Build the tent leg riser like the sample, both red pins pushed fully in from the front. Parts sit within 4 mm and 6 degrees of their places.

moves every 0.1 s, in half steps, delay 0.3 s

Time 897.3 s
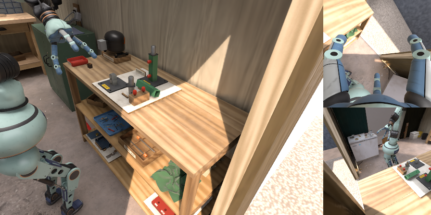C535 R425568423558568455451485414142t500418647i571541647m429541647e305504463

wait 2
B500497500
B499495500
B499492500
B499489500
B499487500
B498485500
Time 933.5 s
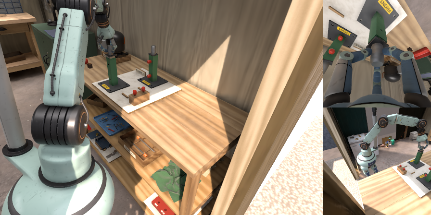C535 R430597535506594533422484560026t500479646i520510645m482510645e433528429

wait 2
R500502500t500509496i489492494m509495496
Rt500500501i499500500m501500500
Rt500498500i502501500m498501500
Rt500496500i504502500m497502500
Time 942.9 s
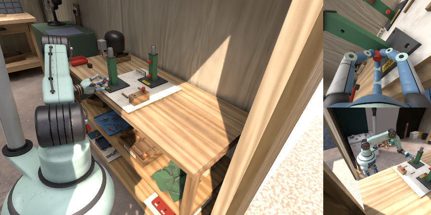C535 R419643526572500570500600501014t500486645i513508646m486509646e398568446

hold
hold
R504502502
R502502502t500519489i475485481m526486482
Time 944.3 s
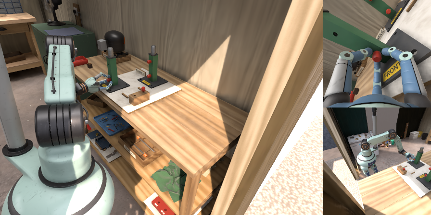C535 R423643530572500569499600501030t500477646i519511646m480512646e401569448

hold
R480498480
R464496458496502502500t500496500i504502500m497501500
R478488446484506514500i502502500
R510478444472510528500t500497500i501501500
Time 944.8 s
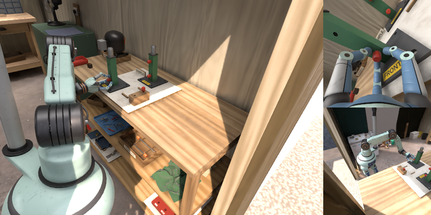C535 R423643529572500569499600501032t500477647i521512647m479512647e401569448

R534472448468516538500
R544470452468522542500
R550470462472526542500
R558470468476528544500
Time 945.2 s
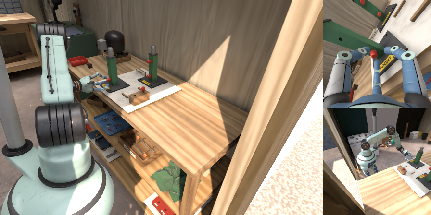C535 R421640517574520564485598487038t500473647i523514647m477513647e399557442

R564470474478530544500
R570470476480530542500
R576472480482532544500
R582476482484532544500
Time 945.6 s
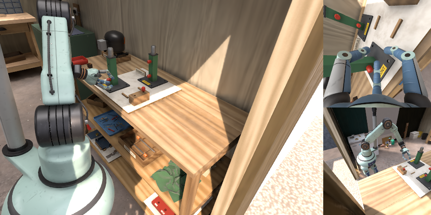C535 R432635509572554544452584475038t500473647i523514647m476513647e411536433

R586478486486530544500
R592482486486528544500
R596486484486526548500
R594492482486522550500
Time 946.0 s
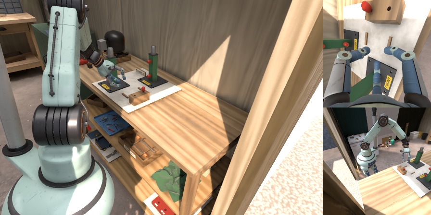C535 R449630503557579520423561480038t500473647i523514647m476513647e426526427

R592496480490518550500
R584502478492514548500
R564504482496508540500
R544504488500504530500
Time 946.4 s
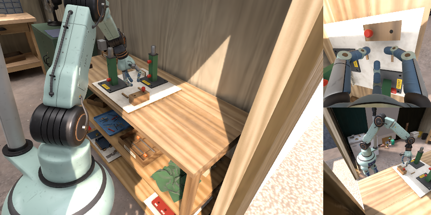C535 R469628499527596503404528492038t500473647i523514647m476513647e442524423

R524502492500502516500
R508502496500500506500
hold
hold
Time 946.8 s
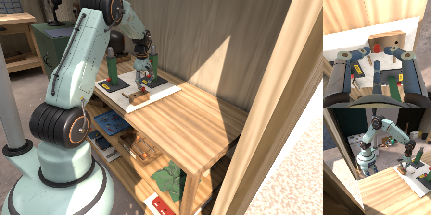C535 R481629496501600500400501497038t500473647i523514647m476513647e454526423

R498518500t500506500i495497500m505497500
R496534500500500498500
R498536500i495497500m505497500
R500526500t500506500i495497500m505497500
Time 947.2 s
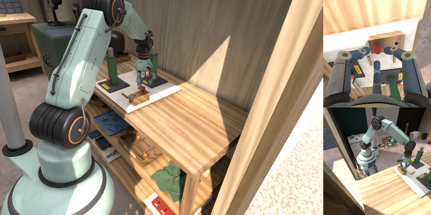C535 R481629496500600501400500497038t500473647i523514647m477513647e456526423

R500514500t500505500i495497500m505497500
Rt500505500i495497500m505497500
Rt500506500i495497500m506497500
Rt500505498i494496497m506497497
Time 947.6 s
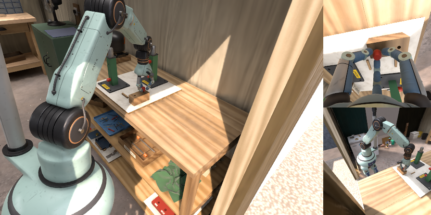C535 R481636495501600500400501497023t500481647i517510647m482510647e456529425

Rt500514493i482489489m518490489
Rt500522486i472484478m528484478
R500498500t500525484i469482475m530482475
R500494500t500524485i470483476m530483477
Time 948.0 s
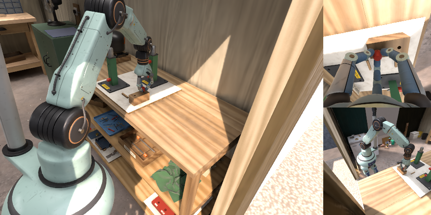C535 R480636495501600500400501497017t500484647i515509648m485508648e456529425

R500484500t500523486i470483477
R500472500
R500456500
R500444500
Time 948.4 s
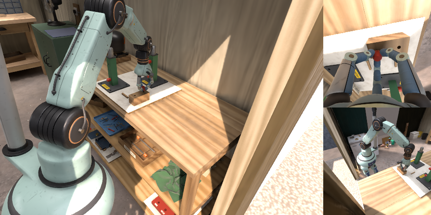C535 R480635495501600500400501497014t500485646i514508646m487508646e456529425

R500446500
R500460500
R500478502
hold
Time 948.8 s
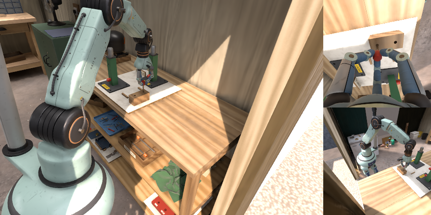C535 R481625495501600501400501497015t500485646i514508646m487508646e455525422

R500500500
hold
R496500500498498498500
R474498506494488488500
R450496514490480476500
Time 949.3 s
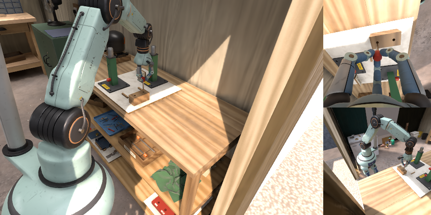C535 R480621496501600500400501497015t500485646i514508646m487508646e454524420

R432494518488472464500m529482478
R422494518486466458500
R420496516488464458500
R422496514490462458500
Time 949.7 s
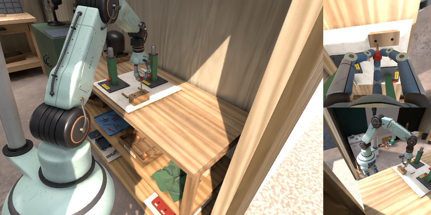C535 R476621497510599497401510488015t500485646i514508646m487508646e450524422

R426496512490462456500
R428498510492462456500
R430500508492462458500
R430500508494460458500
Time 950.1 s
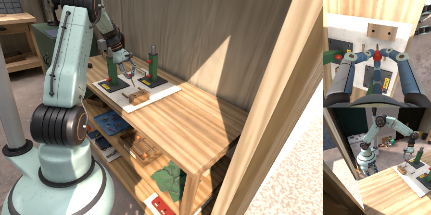C535 R460619500542591495415537461015t500485646i514508646m487508646e436525426

R434502510494460458500
R436502510494460458500
R438502510494460458500
R438502510496462458500
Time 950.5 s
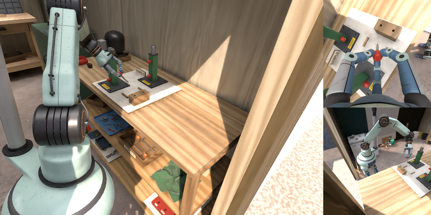C535 R445618503569572507446557438014t500485646i514508646m487508646e423528428

R438502512496462458500
R440502516498462458500
R440504518498462458500
R438504520498462456500
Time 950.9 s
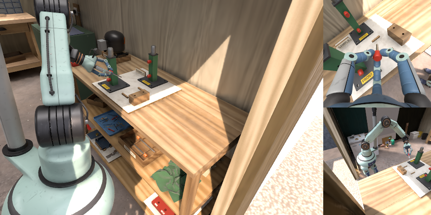C535 R431618506583548527487565425014t500485646i514508646m487508646e411533430

R440504522500464456500
R444506526502466456500
R466504530502474466500
R488502530502484478500i469484477
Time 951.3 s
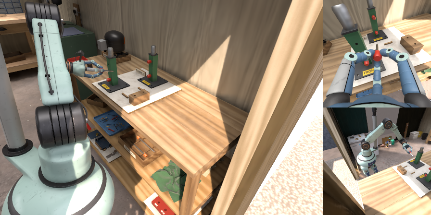C535 R418618511584522550528561426014t500485646i514508646m487508646e400540432

R500502518502492490500
hold
hold
hold
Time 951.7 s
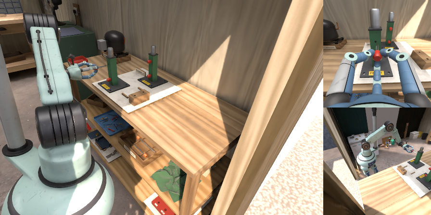C535 R409618517575501566556551435014t500485646i513508646m486508646e395548436

R506500506t500524485i468483475m530481476
R510500510498498502500t500525484i467482473m531481474
R514500512m532481474
R516500512
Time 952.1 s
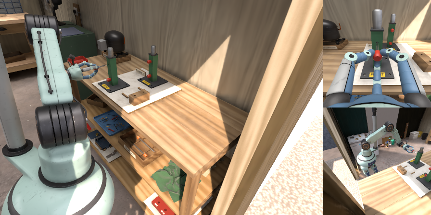C535 R409618518574500567558551436015t500485646i513508646m486508646e395549436

R520500518
R524500522
R530500528
R534502532
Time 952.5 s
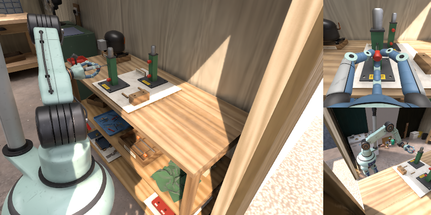C535 R412618520574501567558550436014t500486646i513508646m486508646e397548437

R536502532
R534502530
R530500526
R526500522
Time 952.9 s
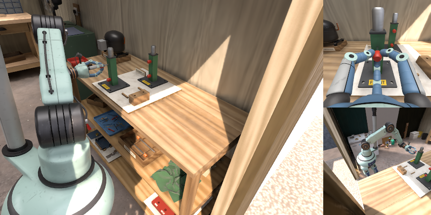C535 R417618525574501567558550436014t500486646i513508646m486508646e401549439

R516502514
hold
hold
R504502504
